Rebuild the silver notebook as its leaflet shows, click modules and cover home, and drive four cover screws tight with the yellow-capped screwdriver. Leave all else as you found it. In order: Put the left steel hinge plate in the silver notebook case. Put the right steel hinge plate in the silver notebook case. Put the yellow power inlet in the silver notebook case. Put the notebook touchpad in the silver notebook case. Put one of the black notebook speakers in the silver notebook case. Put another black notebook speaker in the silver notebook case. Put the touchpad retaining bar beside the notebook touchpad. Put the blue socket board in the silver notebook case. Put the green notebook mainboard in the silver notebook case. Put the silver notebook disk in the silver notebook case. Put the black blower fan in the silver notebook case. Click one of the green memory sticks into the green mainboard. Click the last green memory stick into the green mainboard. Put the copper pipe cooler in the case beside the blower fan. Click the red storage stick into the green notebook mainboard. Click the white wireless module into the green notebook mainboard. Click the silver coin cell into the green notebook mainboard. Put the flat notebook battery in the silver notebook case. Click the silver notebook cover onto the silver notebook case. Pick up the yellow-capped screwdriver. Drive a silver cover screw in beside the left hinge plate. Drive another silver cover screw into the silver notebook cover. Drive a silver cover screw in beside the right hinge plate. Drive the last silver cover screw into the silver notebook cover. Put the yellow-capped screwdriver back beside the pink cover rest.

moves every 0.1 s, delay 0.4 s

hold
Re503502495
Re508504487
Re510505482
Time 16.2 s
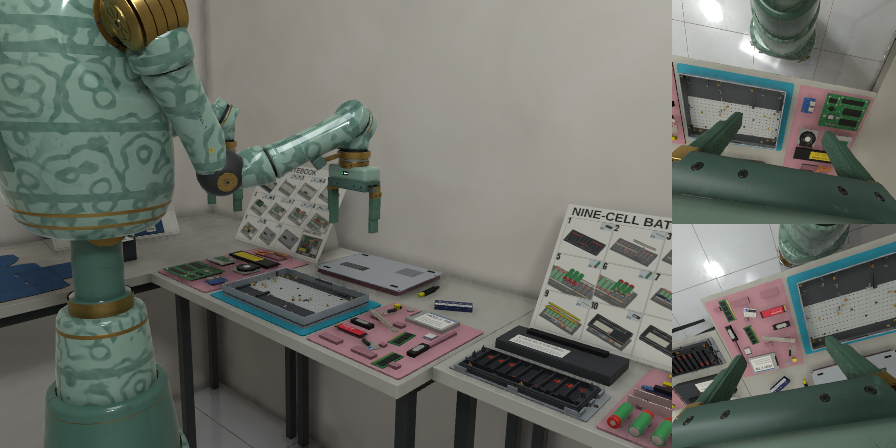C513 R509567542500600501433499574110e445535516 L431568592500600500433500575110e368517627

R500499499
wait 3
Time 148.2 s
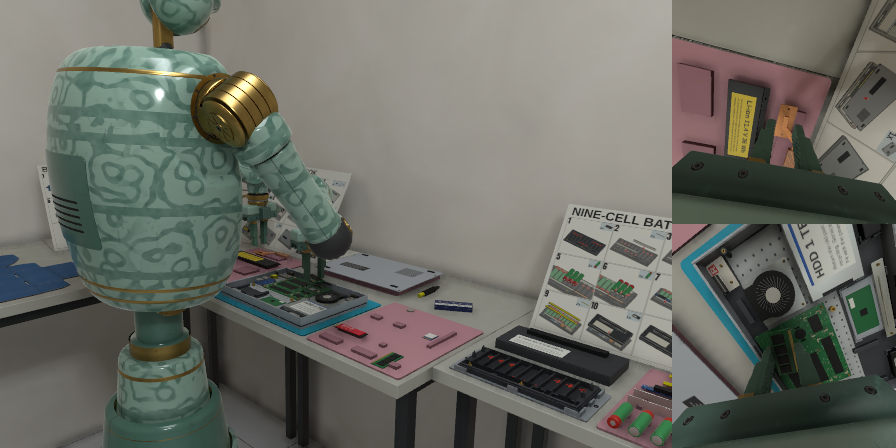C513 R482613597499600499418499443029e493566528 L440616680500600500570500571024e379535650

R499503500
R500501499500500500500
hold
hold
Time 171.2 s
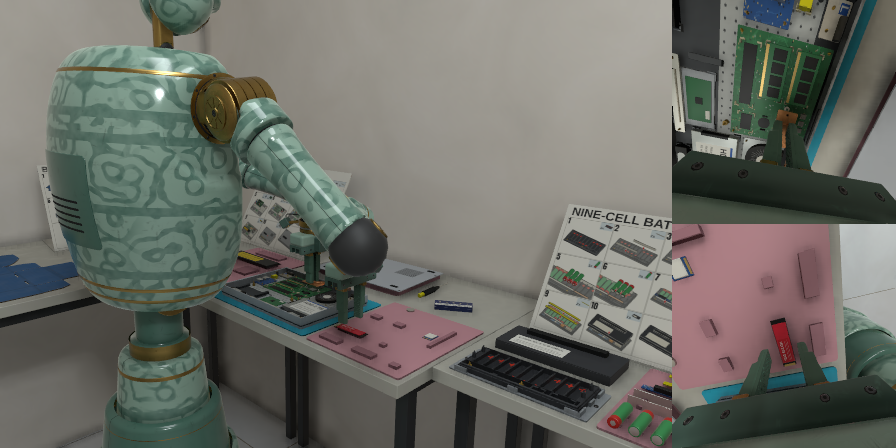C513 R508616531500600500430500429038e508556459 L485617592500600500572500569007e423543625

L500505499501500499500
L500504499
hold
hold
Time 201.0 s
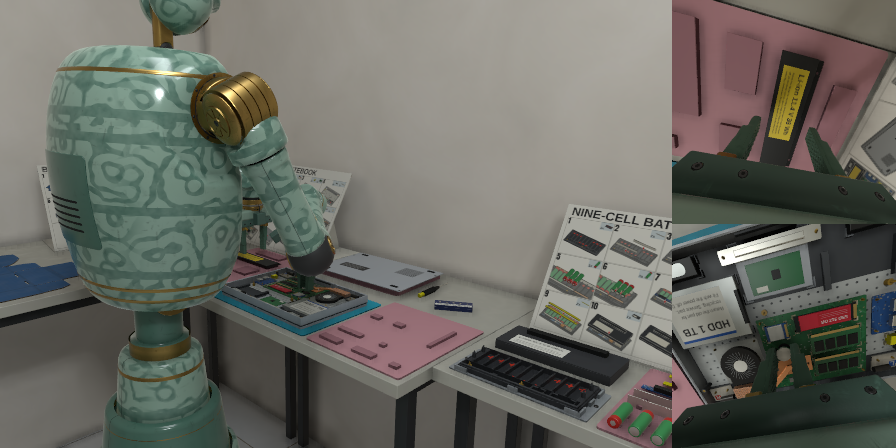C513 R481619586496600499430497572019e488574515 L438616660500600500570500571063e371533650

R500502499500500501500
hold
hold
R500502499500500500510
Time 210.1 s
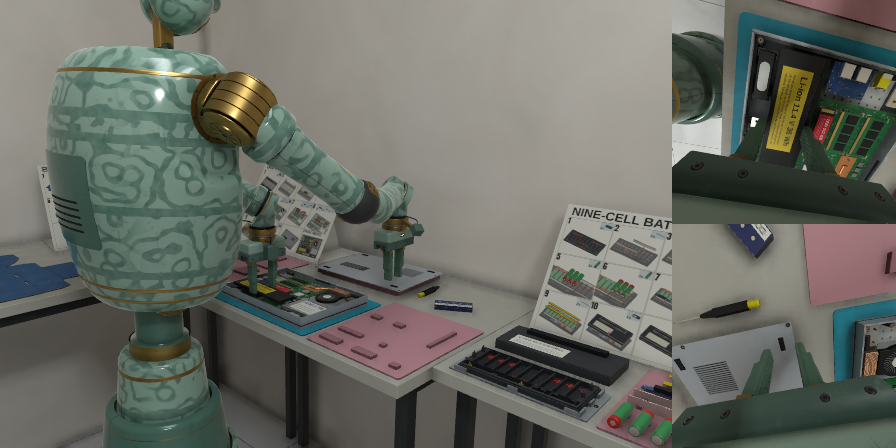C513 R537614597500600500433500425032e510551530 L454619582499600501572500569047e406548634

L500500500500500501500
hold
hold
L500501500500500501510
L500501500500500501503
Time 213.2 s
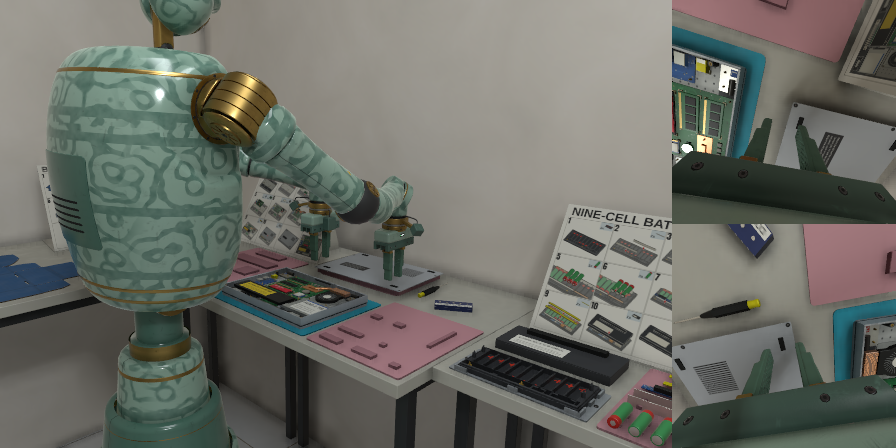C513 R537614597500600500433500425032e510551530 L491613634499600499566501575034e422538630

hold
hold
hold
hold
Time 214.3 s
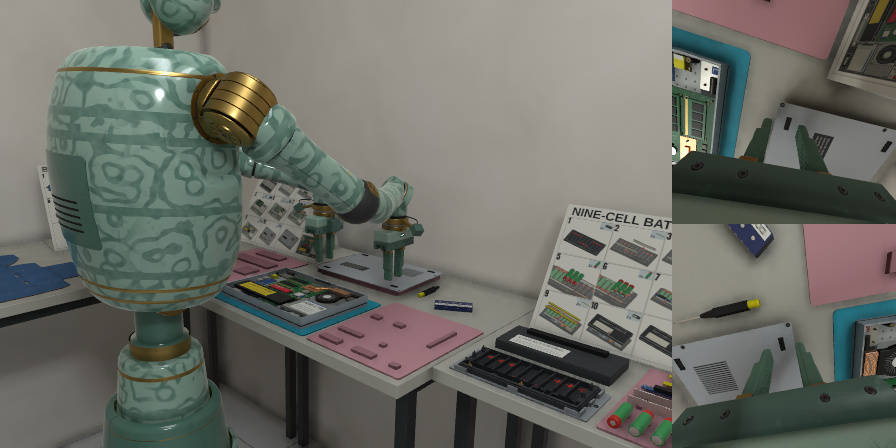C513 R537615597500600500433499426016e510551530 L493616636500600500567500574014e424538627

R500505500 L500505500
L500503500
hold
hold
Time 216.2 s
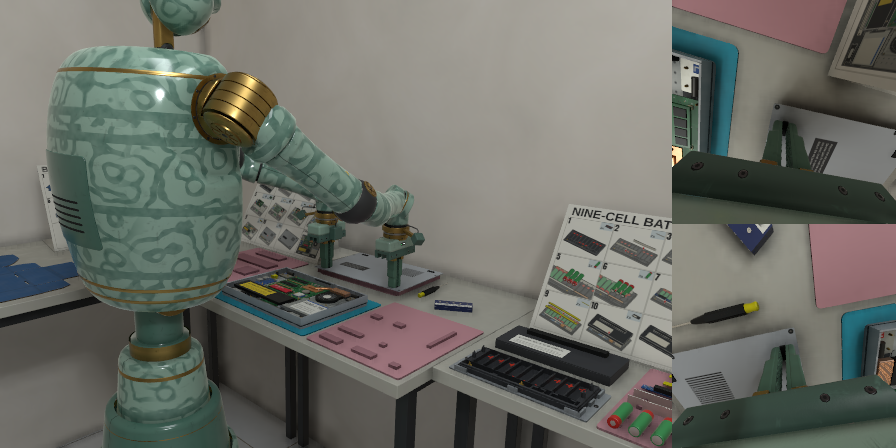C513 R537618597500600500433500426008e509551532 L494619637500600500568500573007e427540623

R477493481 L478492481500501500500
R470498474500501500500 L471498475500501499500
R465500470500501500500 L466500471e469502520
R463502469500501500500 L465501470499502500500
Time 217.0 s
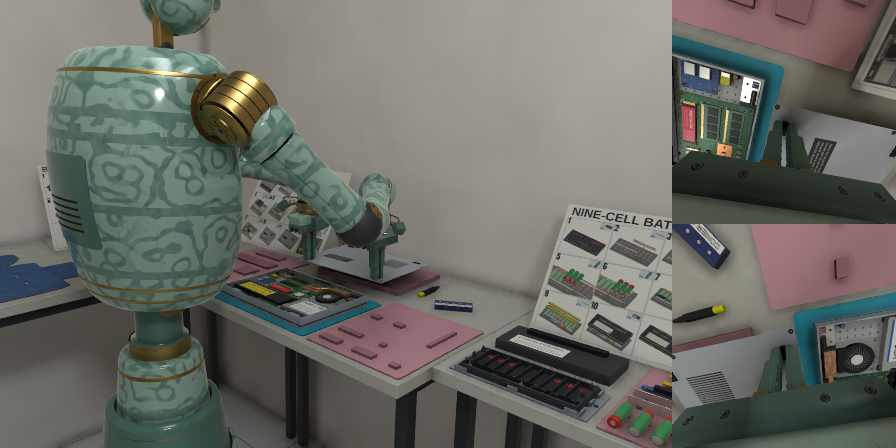C513 R521610584501600501431502427008e511561511 L478611624501600502569498572007e409539638

R463502469 L465501469
R463502469500501500500 L465501469
R463502469501501500500e492507474 L465502470499502500500
R465501471e491507477 L468502472
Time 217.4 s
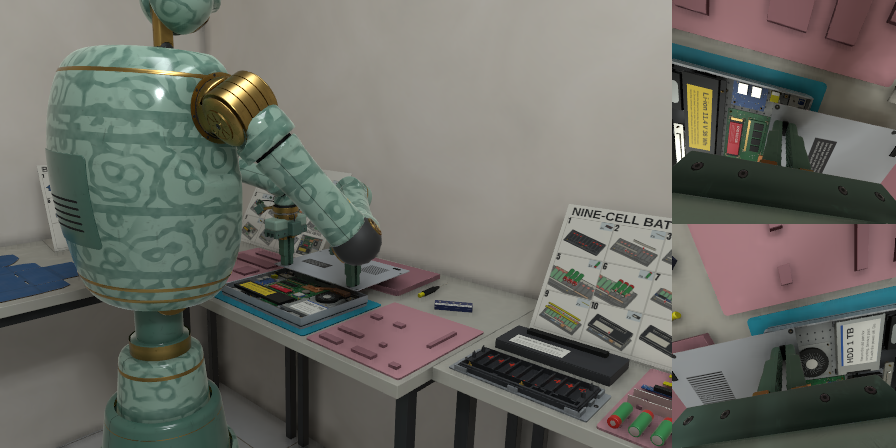C513 R504611569502600502430502428008e509565498 L462612610502600503570497571007e399540642

R469501475500501500500e491505481 L471501475500501500500
R477501482 L479500481500501500500
R485501488 L486501487
R492501494 L493501493
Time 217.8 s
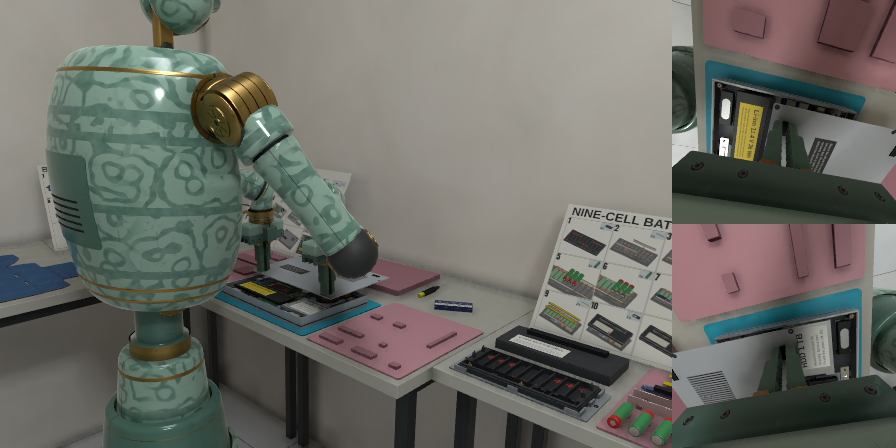C513 R491612558503600502429503429008e506567487 L449612600502600502571497570007e393542644

R497500498
hold
L500499499
hold
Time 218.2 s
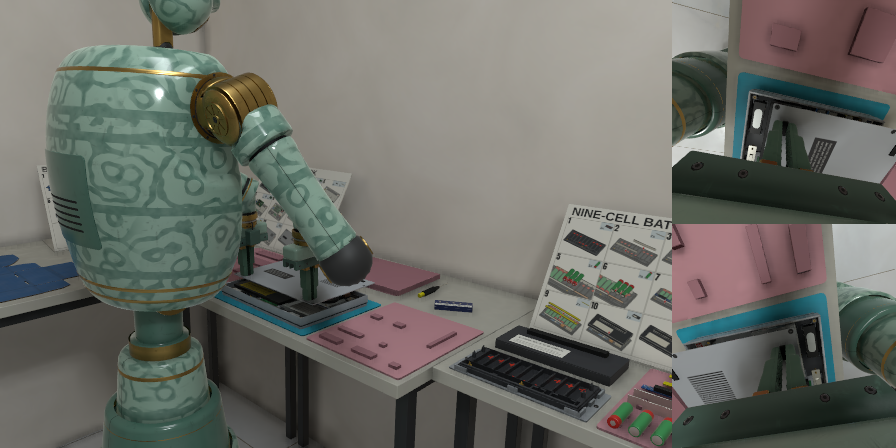C513 R484612552502600502429503430008e504568483 L442613594502600502572497570007e391544643

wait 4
R495501496 L497501495
R491503492 L493503491
R487504488 L489504488499501500500
R487505487500500501500 L488505487
R490507491 L492506490
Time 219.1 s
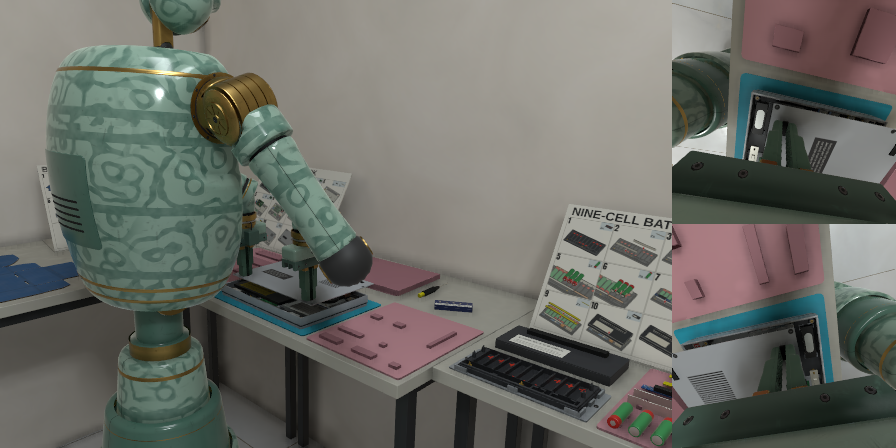C513 R484612552502600502429503430008e504568482 L442613594502600502572497570007e391544643

R495507496 L496507495
R497506498 L499506497500500500500
R498505500500500500500 L500505499
R499503500 L500503499
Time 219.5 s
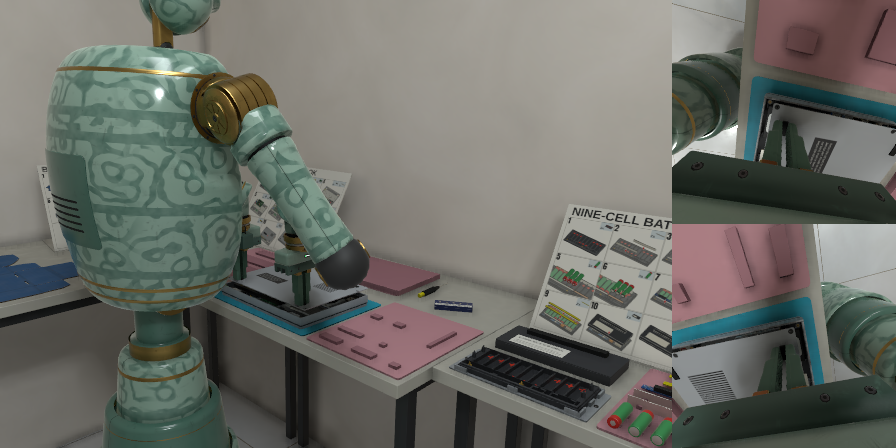C513 R479615547501600502429502430008e502569478 L438615589502600502572498569007e389546642

R499502500 L500502499
hold
hold
hold
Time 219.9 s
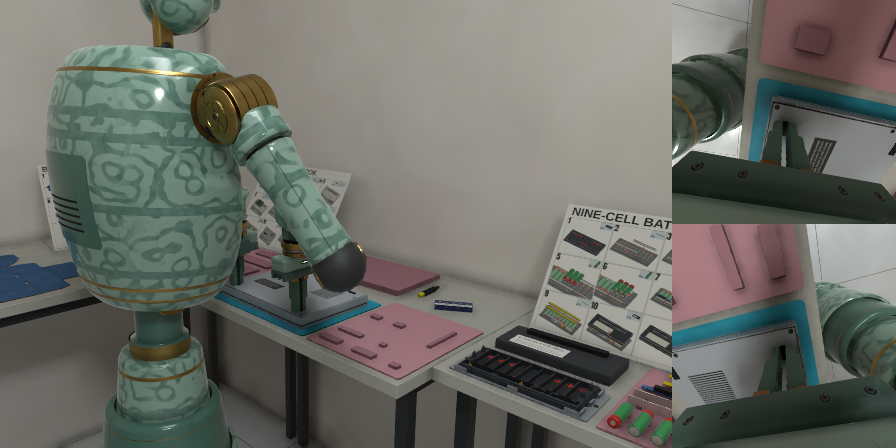C513 R479617547502600501428502430008e501569478 L437617589501600502572498569007e389548641

R499502500500500501510 L500502500499500500510
R499502500500500501504 L500502500499500500504
R499501500
hold
hold
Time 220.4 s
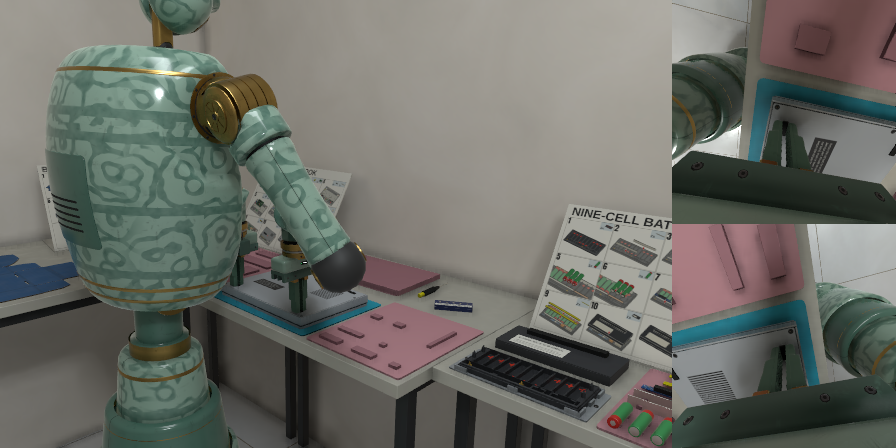C513 R479617547502600502428502430013e501569477 L437618589502600502572498569017e389548641

hold
R501493502499500501500 L501493501500500501500
R503487505498500502500 L505487503499500502500
R511489519 L520489511
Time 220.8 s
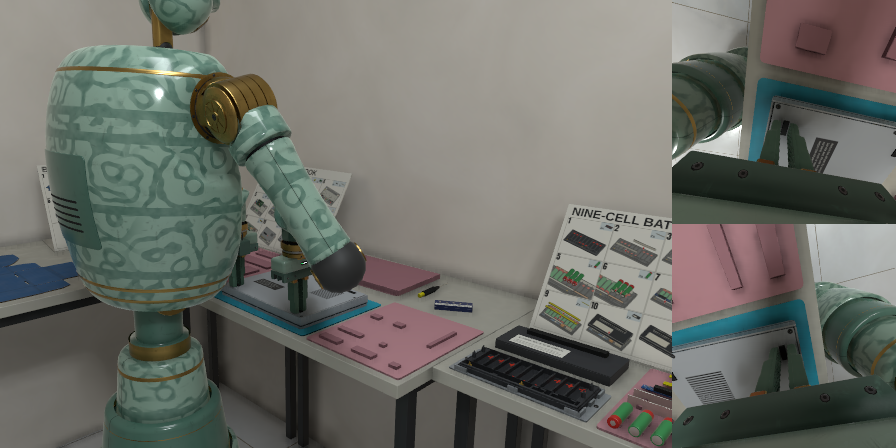C513 R479617547501600501428501430012e501569477 L437618589501600501572498569011e389548641

R518495534499500501489e504502531 L534495518499500501489
R522499541e501503536 L540498522
R521500537 L537500520
R514505525 L525505514
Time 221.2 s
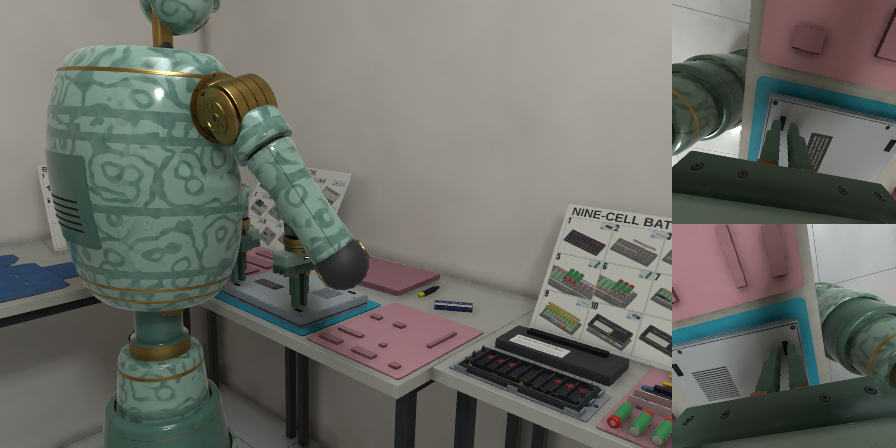C513 R480614550499600500429499430012e504568482 L441614590500600500572500569011e392545642

R507510512 L512510507
R502511503 L503511502
R500508501 L500508500
R500506500 L500506500
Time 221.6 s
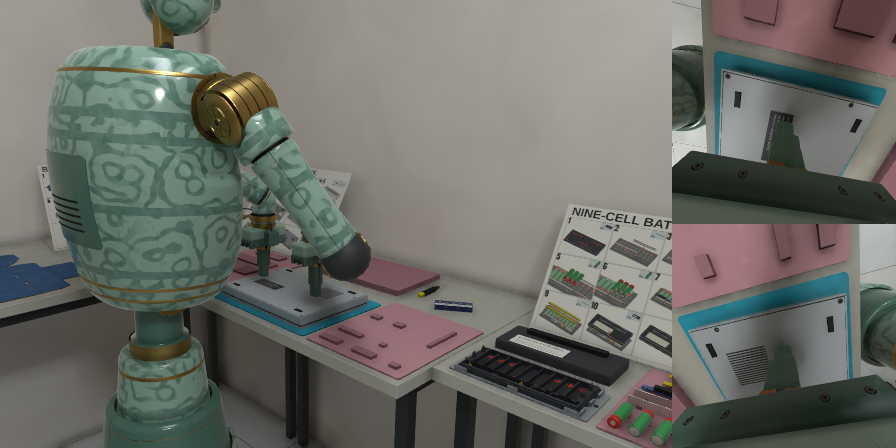C513 R489615565498600499429498430000e504569495 L456616599499600499572501569000e399544640

R500507500 L500507500
R500507500
hold
hold
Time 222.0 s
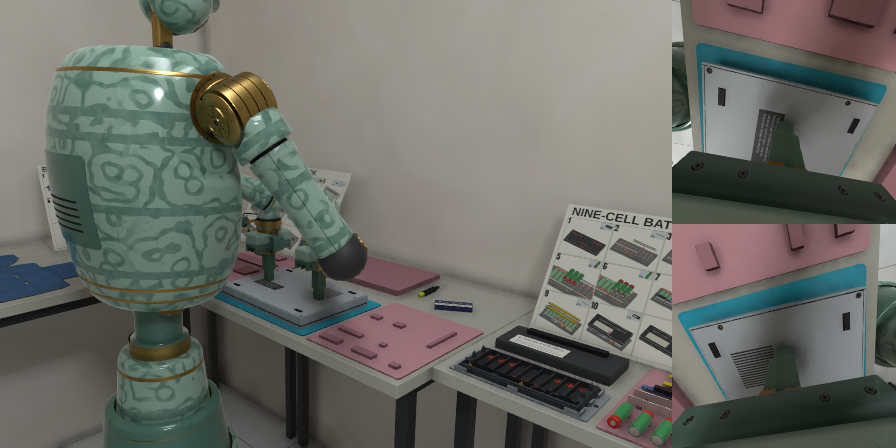C513 R489617566499600499429499430000e503570495 L456618599499600500572501569000e399545639

R499498500 L500495500
R501489499500500500510 L499483500
R510478497500500500508 L498470503
R520473492500500500511 L495464505499500499510
R533479488e517486487 L494468508495500494508
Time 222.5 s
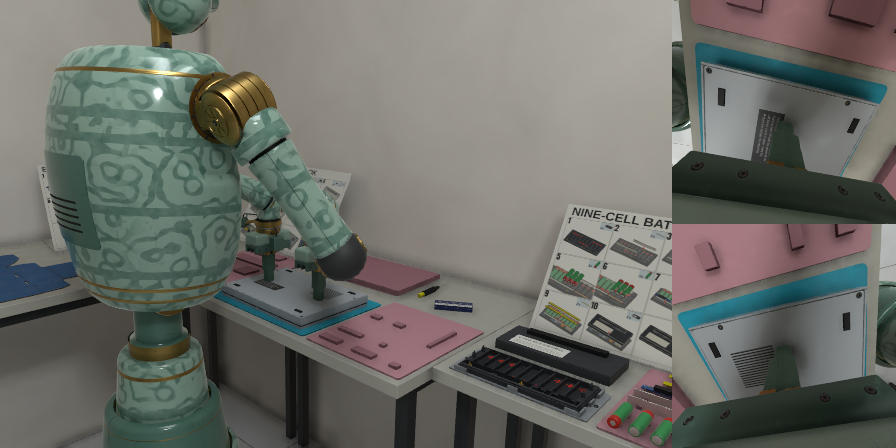C513 R489617566499600499429499430000e503570495 L456618599499600500572501569000e399545640

R542488486500500500509e514488482 L494476510490499490500
R545493485e513488481 L492477513487499487504
R545494484500500500509e512487482 L490474516487500486510
R544494484e510488484 L489472518487500486500
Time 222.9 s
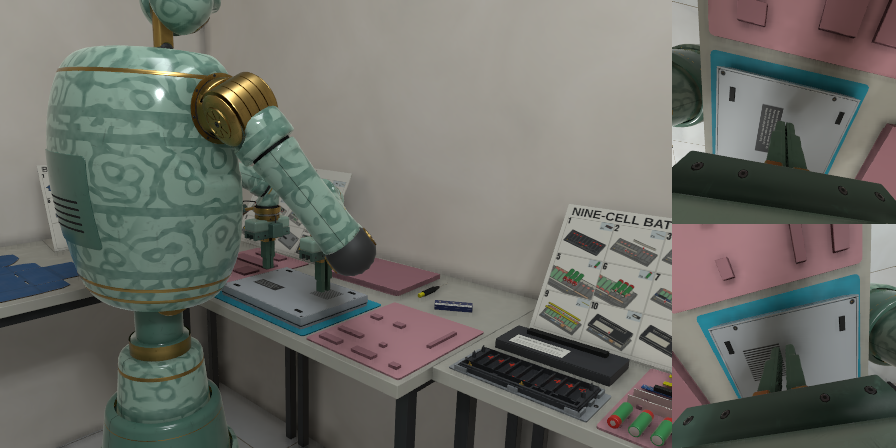C513 R495609564499600500429499430015e509565492 L455606601501600498572500569010e395538645

R541495486500500500504 L489472518486499486505
R533496489 L489472518486499486500
R521497493 L488472518486500487506
R510498496 L488471518486500486500
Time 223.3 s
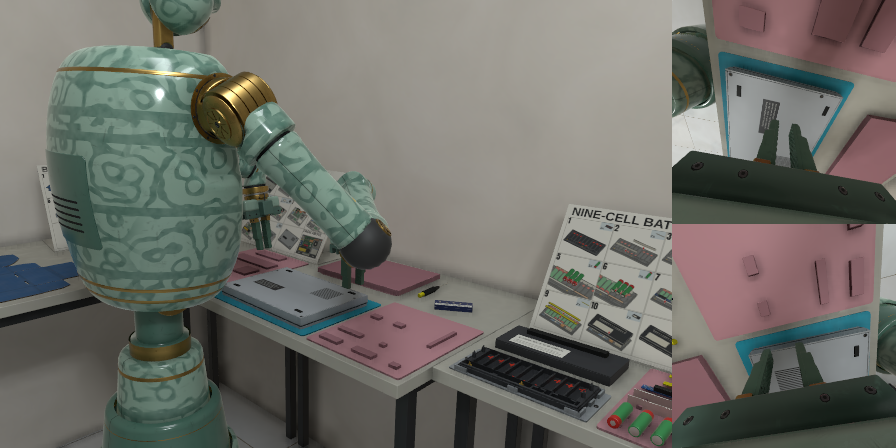C513 R514606557498600500429499430033e514560485 L452595606519596481572500570016e374535650

L489471518487500486503
L491475516488499488500
L493480513490499491500
L496489507494500494500
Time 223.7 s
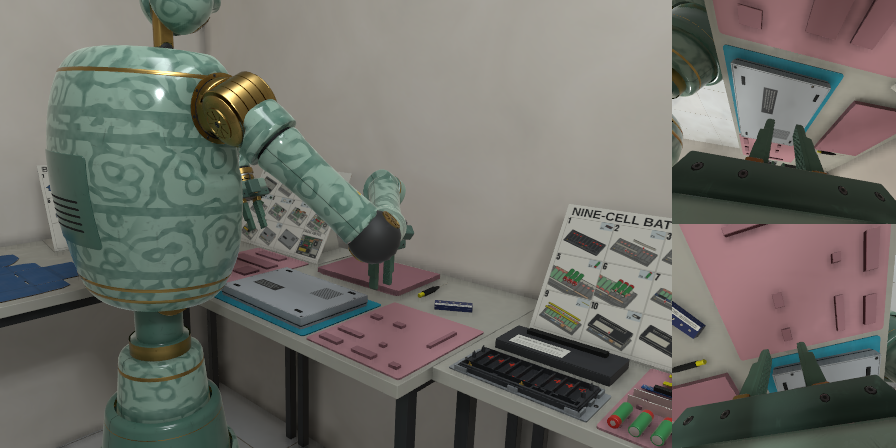C513 R526604553498600500429498430037e516557482 L448584614537585463571500571027e354529650

L498496503
hold
hold
B500500501
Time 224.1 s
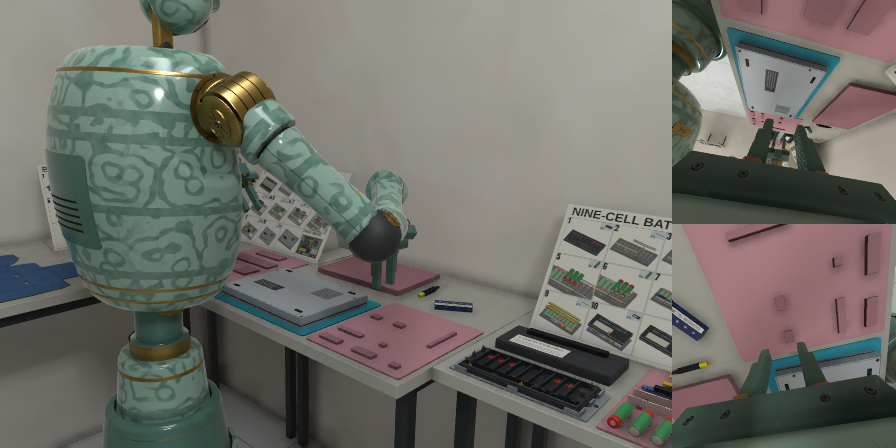C513 R526604553498600500429499430037e516557482 L444574620550572451570500571030e345525648

B500501510
B500501525
B500502542
B500503556
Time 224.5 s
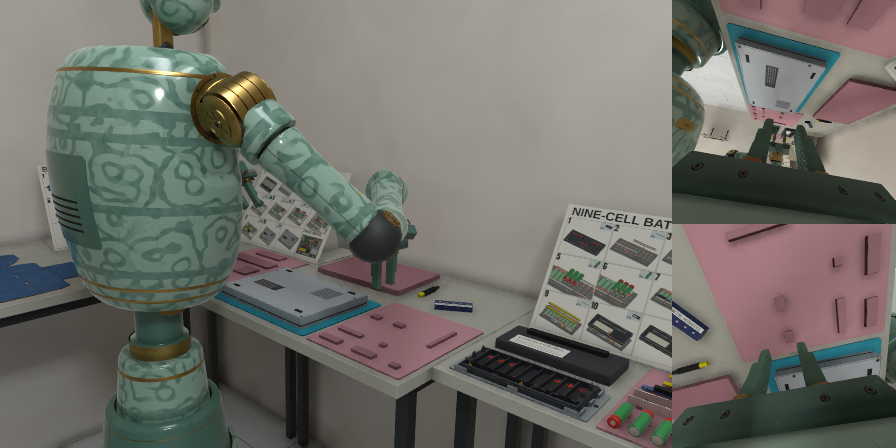C513 R526604553498600500429499430037e517557482 L444574621550570450570500571030e344525647

B500503564
B500503567
B500504564
B500503554
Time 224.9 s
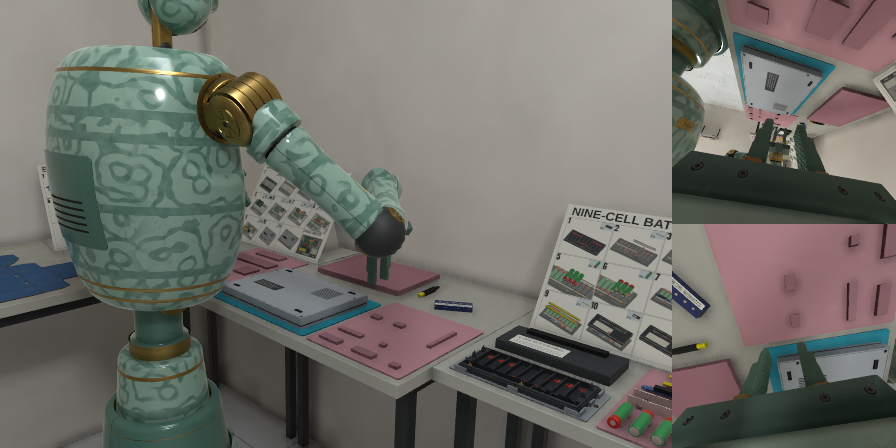C513 R521604570498600500439499421037e520557495 L430574626557571457560500580030e330525640

B499502540
B499501522
hold
hold
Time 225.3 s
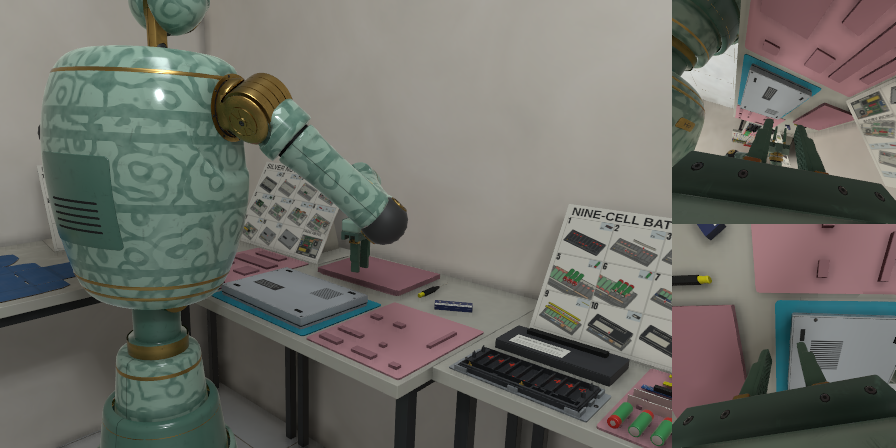C513 R512604588499600499452499412037e523557517 L413574629563570467547500588030e310525625

R501500500
hold
hold
hold
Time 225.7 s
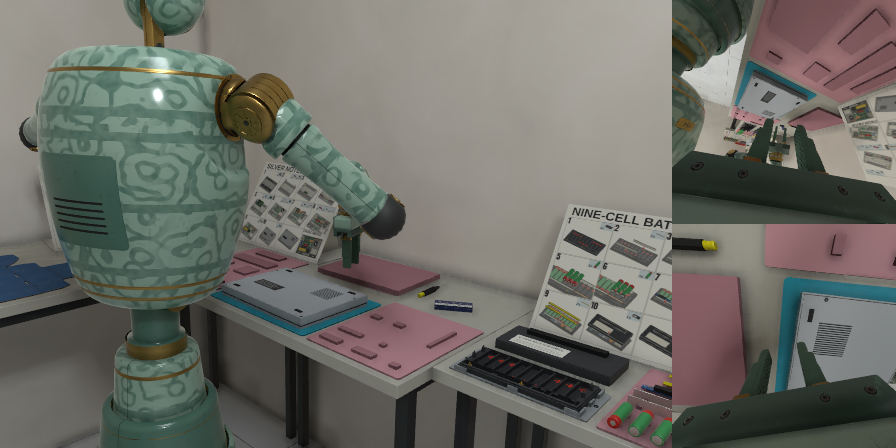C513 R509604592499600499456499410037e523557521 L409574629564570469543500590030e306525621

R502500500500502500500
R510500500500511500500
R519499501500521500500
R527499501500530500500
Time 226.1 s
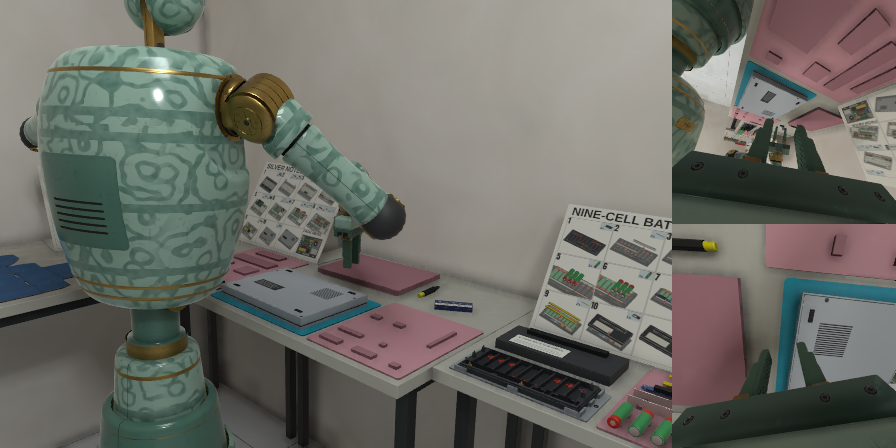C513 R509604592499600499456499410037e523557521 L409574629564570469543500590030e306525622

R532499502500535499500
R534499502501538499500e504496499
R535499502501538499500e503496500
R535500501500538500500e503495502
